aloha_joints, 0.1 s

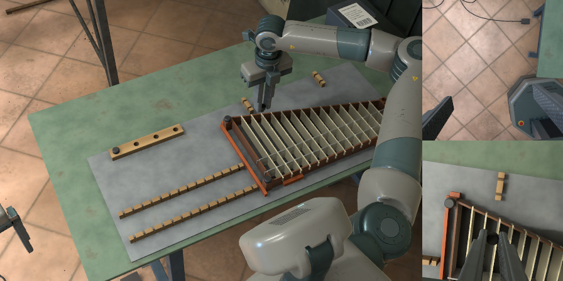R joints 109 61 -107 101 -81 87 50, 585 -418 102, 0 1 -100, -21 -98 -1, 18. L joints 129 61 -110 112 -67 97 -131, 505 364 238, 0 0 -100, 0 -100 0, 128. Torso joints 630. Base. Camera -139 324 1257, 49 -38 -79, -61 -79 0
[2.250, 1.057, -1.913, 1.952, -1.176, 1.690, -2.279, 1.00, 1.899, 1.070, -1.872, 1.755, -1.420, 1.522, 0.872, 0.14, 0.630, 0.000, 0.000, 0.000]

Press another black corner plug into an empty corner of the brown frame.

[2.250, 1.056, -1.914, 1.952, -1.177, 1.690, -2.278, 1.00, 1.925, 1.219, -1.878, 1.769, -1.447, 1.571, 0.745, 0.00, 0.630, 0.000, 0.000, 0.000]
